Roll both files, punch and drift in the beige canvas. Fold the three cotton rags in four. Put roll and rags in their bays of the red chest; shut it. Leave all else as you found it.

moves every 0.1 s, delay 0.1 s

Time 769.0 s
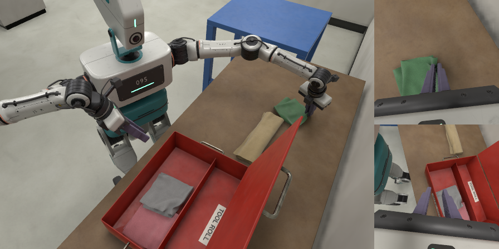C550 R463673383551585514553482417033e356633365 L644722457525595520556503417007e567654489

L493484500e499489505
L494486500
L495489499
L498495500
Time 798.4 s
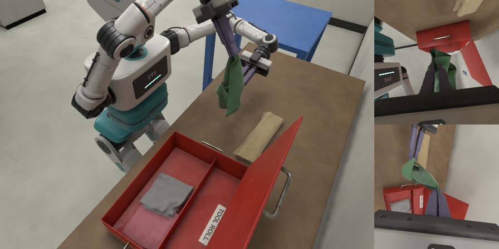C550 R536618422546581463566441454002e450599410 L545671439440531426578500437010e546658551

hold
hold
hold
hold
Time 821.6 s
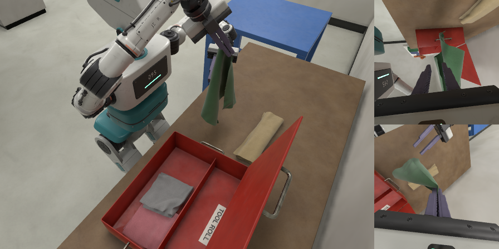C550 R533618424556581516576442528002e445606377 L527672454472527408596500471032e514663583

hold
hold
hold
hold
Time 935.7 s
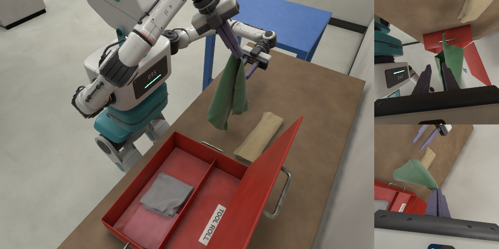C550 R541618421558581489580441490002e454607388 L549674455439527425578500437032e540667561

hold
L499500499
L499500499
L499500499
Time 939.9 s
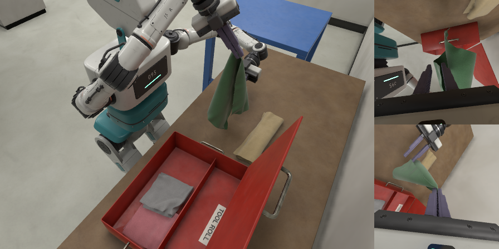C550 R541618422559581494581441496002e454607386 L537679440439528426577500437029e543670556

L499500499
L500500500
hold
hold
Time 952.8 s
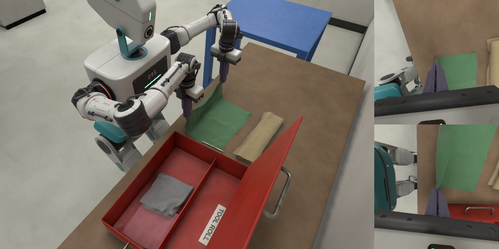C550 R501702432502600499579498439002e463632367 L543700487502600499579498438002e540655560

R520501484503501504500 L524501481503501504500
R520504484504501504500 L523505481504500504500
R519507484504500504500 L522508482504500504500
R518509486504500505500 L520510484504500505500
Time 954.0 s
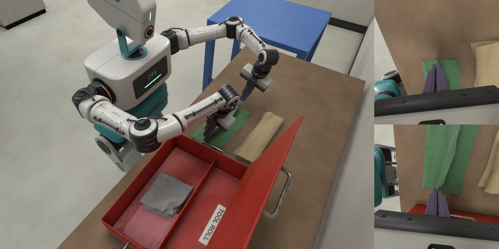C550 R520713416481597515576524440002e469650366 L565712469481597515576524440002e554655530

R507519495503500504500 L508522494503500505500e503505483
R507518495503500505500 L507521495504500505500e503511482
R506516496504500505500 L506518496504500504500e503510481
R504514497504501504500 L504515496503500504500
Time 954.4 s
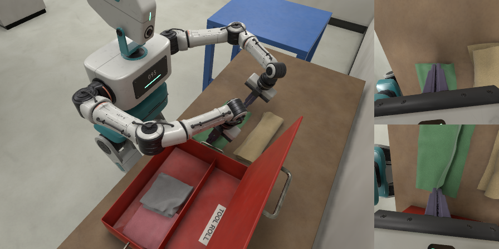C550 R524722413473594521574534442002e472656368 L569722467473594521573534441002e555657521

R502507498 L502509498502500502500
hold
hold
R500500500
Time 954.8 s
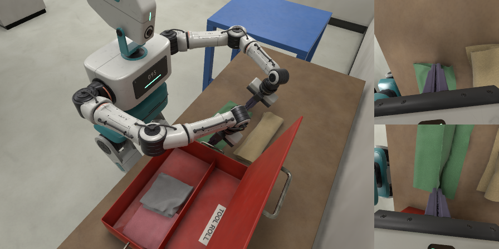C550 R524724413471593524572537442002e474660370 L570725466471593524572538442002e556659517

R499499500 L499498501
R495490504499500500500e497490498 L495489504499500499500
R491480508499499499500 L490478508e498486514
R488476510499499499500 L487473511499500499500e496479517
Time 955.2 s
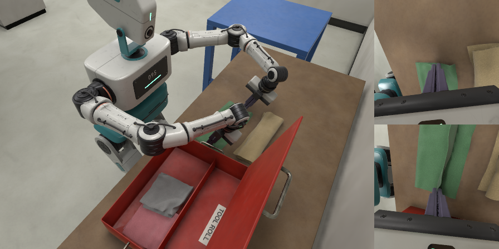C550 R523721414472593523573536442002e473658369 L568721467472593523573536442002e556658519

R486477510499500499500 L486474511499500499500e495482519
R486481511499500498500 L485479512499500499500
R485485512499500498500 L484483513499500498500
R486487511498500499500 L485486512498500498500
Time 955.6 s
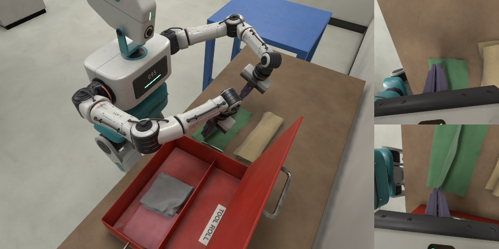C550 R517712418475595521574532441002e470651366 L562711472475594521574533441002e554651527

R487489511498500499500 L486488511498500498500
R489493508499500498500 L489492509499500499500
R493496505499500498500 L492495506499500499500
R497500502500500500500 L497500502500500500500
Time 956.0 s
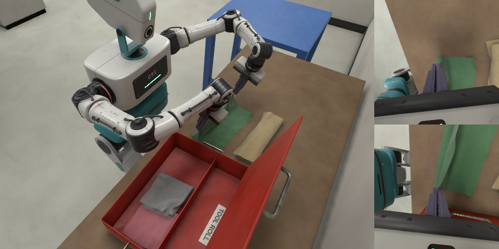C550 R512708423478596518575528440002e467648365 L556706477478596518575529440002e551650536

R500504501501500502500 L501505500501500502500
R502510498502500503500 L503511498502500503500
R503513497502500503500 L503514497502500502500
R504513497502500502500 L504514496502500502500
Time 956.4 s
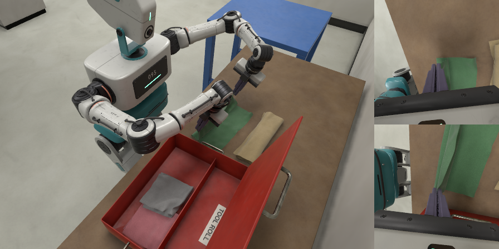C550 R512711422475595520574532441002e468649365 L556709476475595520574532441002e552651535

R505513497502500502500 L505514495502500502500
R506512495 L507514494501500502500
R507511494501500501500 L508513494501500501500
R507510494501500501500e504505503 L510512493501500501500
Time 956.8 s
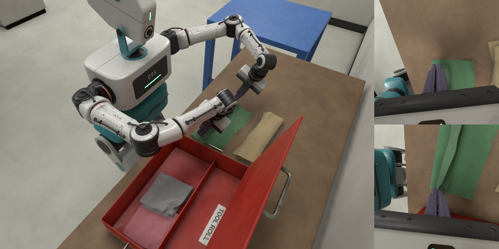C550 R514716421473594522573535442002e469653365 L559716474472594522573535442002e553653531

R508510493501500501500e503503503 L510511492
R508509494501500501500 L509510493501500501500
R506507496 L507508494
R503503497 L504504497
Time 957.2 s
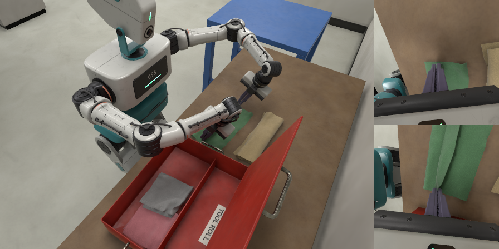C550 R518720418471593524573537442002e471656366 L563720471471593524572538442002e555655525

R501501499 L501501499
hold
hold
hold
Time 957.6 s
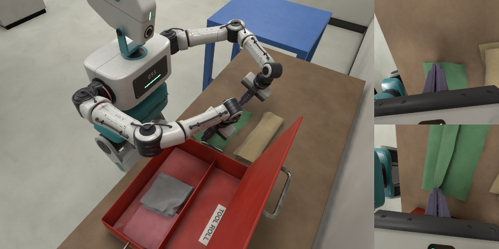C550 R518721418471593523573537442002e471656367 L564721470471593523573537442002e555656524

R498491502499500498500 L498490502499500498500e498492506
R496482503497500496500 L495479504497500496500e496487514
R493476505496500495500 L492473506496500495500
R492476506496500495500 L490472508496500495500
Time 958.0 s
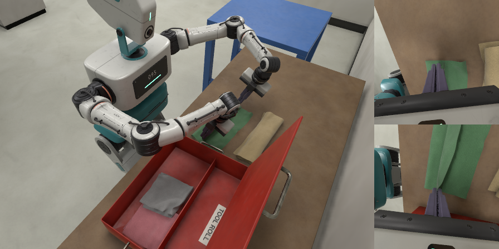C550 R517716418476595520574532441002e470653366 L562715472475595520574532441002e554653527

R490476508495500495500 L488472510495500495500
R487476511495500494500 L485473512495500494500
R484478513495500494500 L483477514495500494500
R483482513495500494500e491478500 L482481515495500494500
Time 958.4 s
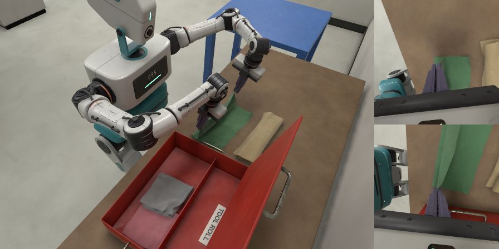C550 R512705423485598513577520439002e466645364 L556703476485598513577520439002e550649538

R485489512495500494500 L483487514495500494500
R487494511496500495500 L484492512496500495500
R488497509496500495500 L485496511496500496500
R488498509496500495500 L486498511496500496500
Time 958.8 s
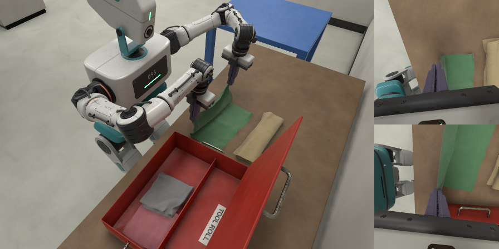C550 R505701428494600506578508438002e463637365 L549698482494600505578508438002e545649550

R486502511497500497500 L484503513497500497500
R484508512498500498500 L483509513498500498500
R486513511499500498500 L486514511499500499500
R490515508 L489516508
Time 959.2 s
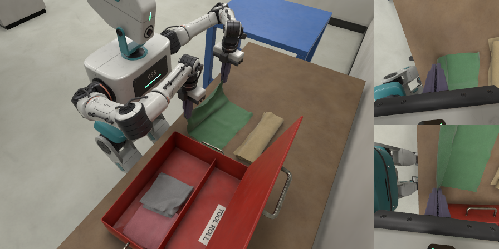C550 R499703433499600501578501438002e463634366 L542700488499600501578501438002e541652559

R495515504502500502500 L495516504501500501500
R499514501503500504500e502509497 L500515501503500503500
R503513498504500505500e502510496 L502514498504500505500e505497491
R505512496504500505500 L505513496504500506500
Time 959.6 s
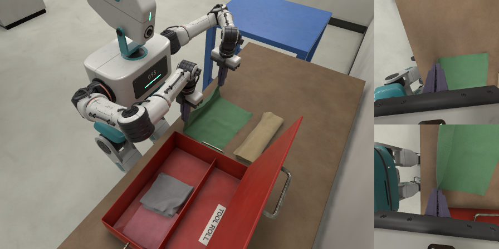C550 R497709434497600503578505438002e464637366 L540706489497600503578505438002e540655561

R509510493505500506500 L510511492504500506500
R513509489505500506500 L515510488505500506500
R517509486505500506500 L519509485506500506500
R519508485505500506500 L521508484506500506500
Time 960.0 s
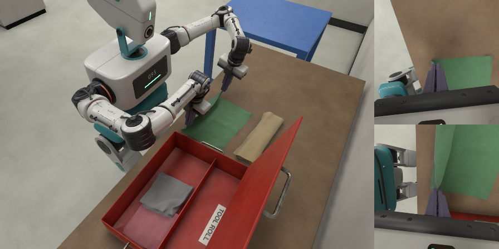C550 R502714430486598512577518439002e465644363 L545712485485598512577519439002e545653553

R518507486505500506500 L520508484504500505500
R517508487504500505500 L518509485503500504500
R515508488503500504500 L517509487503500504500
R514508488503500504500 L516509487504500504500
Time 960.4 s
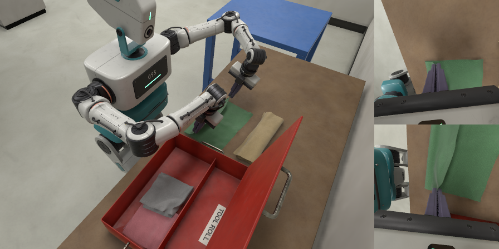C550 R510717424477596519575529441002e467651363 L554716478477596518575530441002e551653540

R514507489504500505500 L515509488504500504500e507499473
R513507490504500505500e507507507 L515508488503500504500
R513506489 L515507488502500503500
R514506490501500501500 L515508488
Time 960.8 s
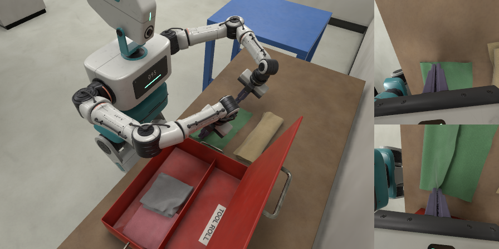C550 R515720420471593524573538442002e470655366 L560719473471593523573537442002e554654528

R514507489 L515508488501500500500
R513506490501500501500 L515508488501500501500
R511505492 L512506490
R508504493500500501500 L510505492
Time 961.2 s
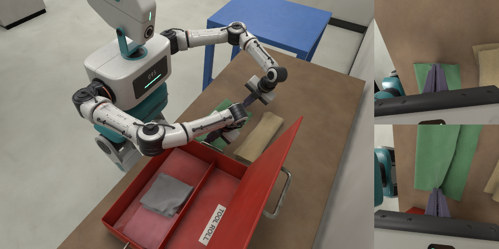C550 R521723415469592525572540443002e473658369 L567723468468592525572540443002e555656519

R506503495 L507504494500500500500
R506502496 L506502496
R504502497 L504501497
R502501498 L503501497
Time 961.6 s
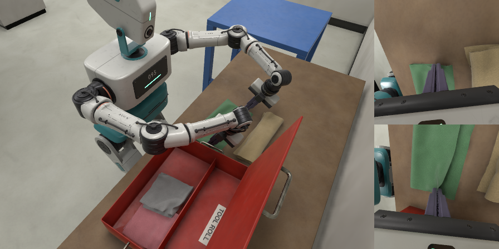C550 R525724413469591526572540443002e475659371 L571724465468591525572541443002e556657514

hold
R501500499
hold
R500500500501500501500
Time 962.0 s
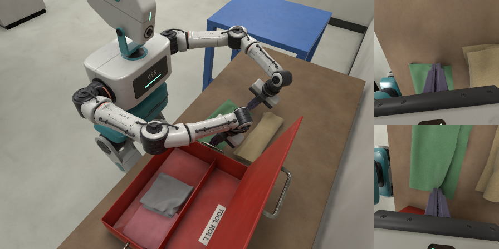C550 R525724412469592525572540443002e475660371 L571724464468591525572541443002e556657513

hold
hold
R501501500 L501501499
R502502499500500500510 L502502499501500500510
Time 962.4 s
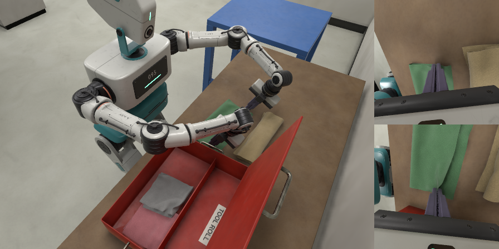C550 R525724412468591526571541443002e475660372 L571724464468591525572540443002e556657513

R502502498500500500507 L502502499501501500507
hold
L500501500500500500500
hold
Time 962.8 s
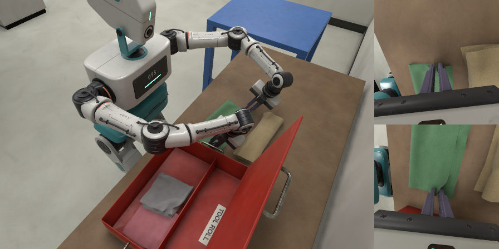C550 R526725411468591526571541443012e475660372 L572725464468591526571541443012e556658511

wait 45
R500500500500500500507 L500500500500500500507
hold
hold
hold
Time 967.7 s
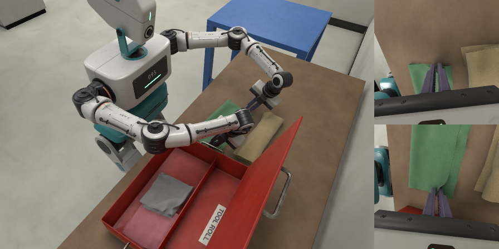C550 R526725412468591526571541443012e475660372 L572725464468591526571541443007e556658511

hold
hold
R500500500500500500507 L500500500500500500508
hold
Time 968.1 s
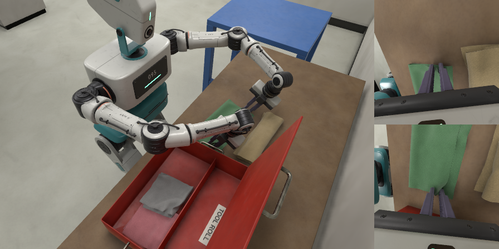C550 R526725412468591526571541443022e475660372 L572725464468591526571541443022e556658511

L501500500
R502497498 L502498498
R506493496 L504495496
R509489493 L506492495
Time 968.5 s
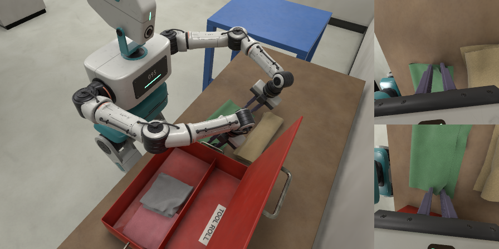C550 R526724411468591526571541443022e476660372 L572724463468591526571541443022e556657511

R510486492 L508490494
R510485492 L507488494
R508486495499501499503 L505488495499501500503
R504488500496507498500 L503490496497507499500
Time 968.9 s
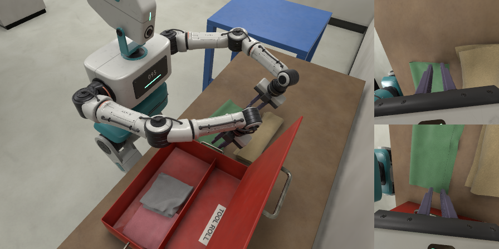C550 R531718408468591526571541443022e478658376 L575720461468591526571541443022e555656506

R501490505494513497506e492485489 L501491497495513498505e499490506
R499491509493515496500 L498490495493516498500
R498491514493515496503 L496490493493517498507
R498491519493515497500 L495491492493517498500
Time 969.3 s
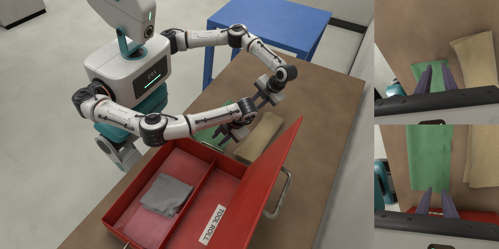C550 R531714411478595522561532427031e475652373 L575715459475594524559534427031e555653508

R497491521494515497503 L494491490493516498500
R495491524494516496500 L493490489493516498500
R495491524493516496500 L492491488493516498505
R495492524493515497500e499481509 L492492488493516498500
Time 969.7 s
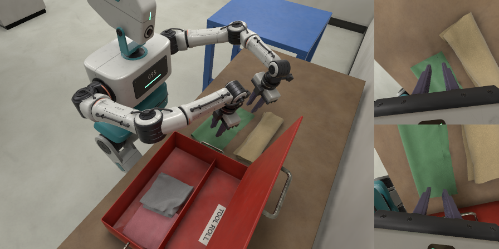C550 R529709420488598516543520412034e473646372 L572711454484597519539523411036e555651511

R496493525494515497505e500480512 L493492489493516498503
R496494522494515497500 L494492489493516498500
R496494519493515496503 L494493490493516498503e499495507
R497495515493516496500 L495495492493517498500e499495508
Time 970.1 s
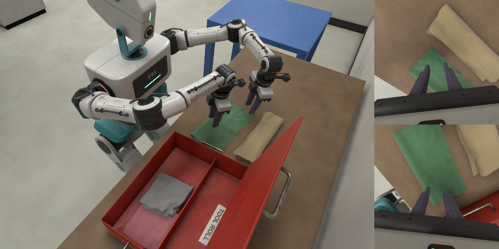C550 R527707430496600508522508403042e473638377 L569708449491599511516512402042e554649513

R497496512494515497500 L496495493493515498500
R499498507497509498500 L498497496496509499500
R500499502
hold
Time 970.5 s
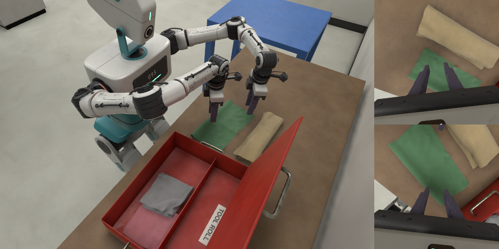C550 R527705435501600500505500400042e473632382 L568706447495600505498505400042e554648516

hold
R501503506500507500500 L496503496500506503500
R502506511499514499500 L491507492501512506500
R502508514499516499500 L488509489502514508500
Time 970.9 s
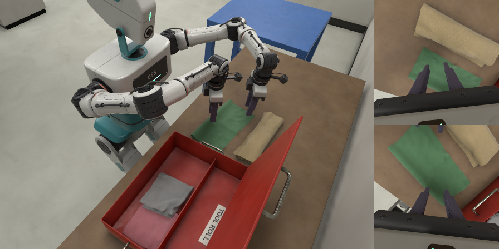C550 R527706436501600500498500400042e473632382 L567707446492600505491505400042e554649515

R502509516500516499500 L487510487502515507500
R503510518500516498500 L486510486502515507500
R503511519499516498500 L486511486502514507500
R503511519499516498500e506498519 L487511486501514507500
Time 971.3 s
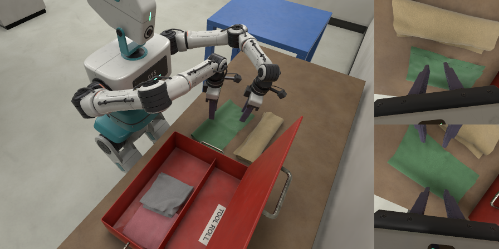C550 R528710444503600499473499404042e476632388 L561711440483598512469506405042e554652506

R504511518500516498500e505498518 L487511487501514507500
R503511516500516498500 L488511489501514507500
R502512513500516499500e506507511 L489512491502515507500
R502512509500516498500e506511505 L492512494502515507500
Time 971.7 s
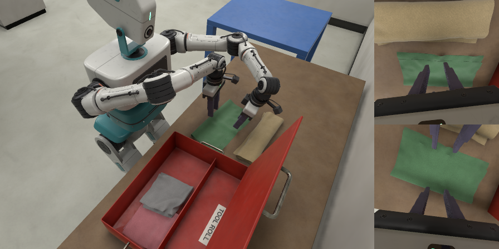C550 R529715451505600496450499414042e478632397 L555716435475595518448503415042e553655496

R501512506500515498500e506513501 L495511497501513506500
R500512503500509499500e505513499 L497511499500508504500
R499513501e504512498 L498512501
R499513500e503509498 L498511501
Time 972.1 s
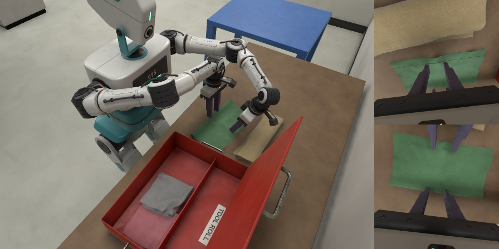C550 R530721453506600495435500424042e481637398 L553722434471593524435500424042e552659490

R500512500 L498510502
R500511500 L499509501
R501509500 L500508501
R501506500 L500506500
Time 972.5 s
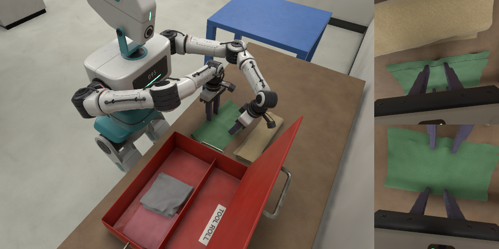C550 R530726453506600495435500424042e482641398 L552726434471593524435500424042e552661491

R500504500
L500503501
hold
hold
R500501500500500500496 L500503500501500500496
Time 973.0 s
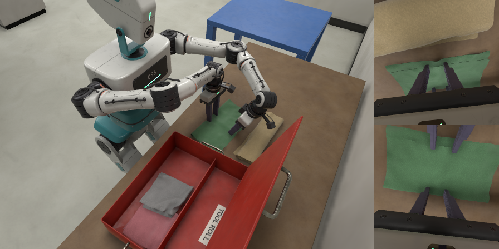C550 R530727454506600495436500424042e483641398 L552726434472593524435500424042e552662491

hold
L500503501500500500500
hold
hold
